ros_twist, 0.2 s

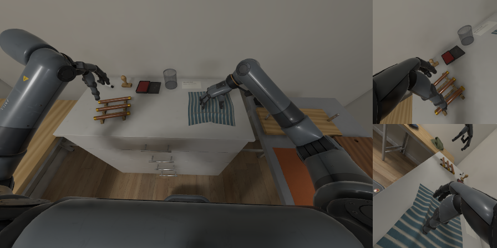R 561 -114 933, 0 3 -100, 1 100 3, 78, tips 17 -1 125, 28 94 125, 6 94 125, -13 40 67. L 525 369 1058, -1 0 -100, -100 -7 1, 78, tips 17 1 125, 28 -93 125, 6 -94 125, -13 -40 67. Base. Head 2 55. Camera 122 2 1394, 57 2 -82, 3 -100 0

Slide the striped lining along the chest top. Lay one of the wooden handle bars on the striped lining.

right_twist: {linear: {x: -0.001, y: -0.001, z: -0.079}, angular: {x: 0.00, y: 0.00, z: 0.00}}
right_gripper: {position: 0.071}
right_thumb: {thumb_x: 0.000, thumb_y: 0.000, thumb_z: 0.000}
right_index: {index_x: 0.001, index_y: -0.001, index_z: 0.001}
right_middle: {middle_x: 0.000, middle_y: 0.001, middle_z: 0.000}
right_ring: {ring_x: 0.000, ring_y: 0.000, ring_z: 0.000}
left_twist: {linear: {x: 0.122, y: 0.121, z: -0.107}, angular: {x: -0.01, y: 0.02, z: 0.39}}
left_gripper: {position: 0.064}
left_thumb: {thumb_x: 0.000, thumb_y: 0.000, thumb_z: 0.000}
left_index: {index_x: -0.004, index_y: 0.033, index_z: 0.001}
left_middle: {middle_x: 0.000, middle_y: 0.039, middle_z: 0.000}
left_ring: {ring_x: 0.000, ring_y: 0.000, ring_z: 0.000}
cmd_vel: {linear: {x: 0.000, y: 0.000}, angular: {z: 0.00}}
head: {pan: 0.00, tilt: 0.00}
